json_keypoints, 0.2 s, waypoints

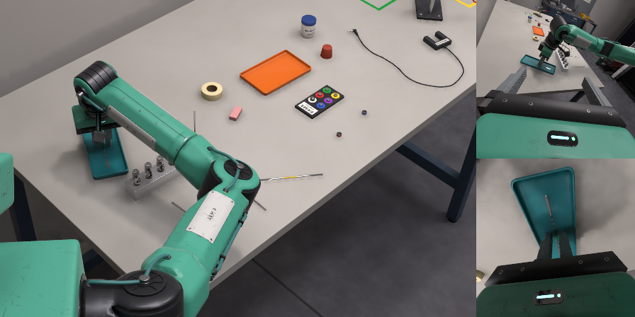R 734 -139 23, 19 3 -98, -21 98 -1, 14. L 606 131 226, 26 -93 -27, -93 -31 17, 110. Camera -580 -295 1275, 70 -8 -71, -8 -100 3
{"right": {"points": [711.1, -142.8, 140.7, 737.1, -155.3, 22.9, 730.0, -122.0, 22.7]}, "left": {"points": [574.5, 241.9, 258.3, 544.9, 110.3, 237.3, 666.5, 150.8, 215.1]}}

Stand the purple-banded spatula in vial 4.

{"right": {"points": [709.8, -143.4, 160.7, 735.9, -155.8, 42.9, 728.8, -122.6, 42.8]}, "left": {"points": [574.4, 241.8, 258.5, 544.8, 110.2, 237.3, 666.4, 150.7, 215.3]}}
